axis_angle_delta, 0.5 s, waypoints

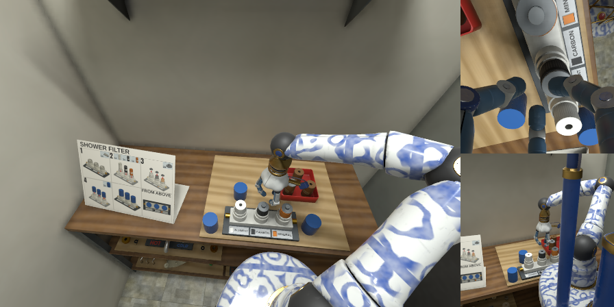R 414 44 185, 0 1 -100, -66 75 1, 26, tips 0 -21 146, 18 10 147, -18 11 147. Base. Head 5 47. Camera 19 158 820, 68 5 -73, 8 -100 0

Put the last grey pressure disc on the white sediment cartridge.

position: 8.3 -7.6 -1.9; rotation: 0.15 -0.37 0.92 0.5; gripper: 1.9; thumb: 0.0 0.3 0.0; index: -0.5 -0.2 -0.1; middle: 0.5 -0.2 -0.1
base: 0.0 0.0 0.0
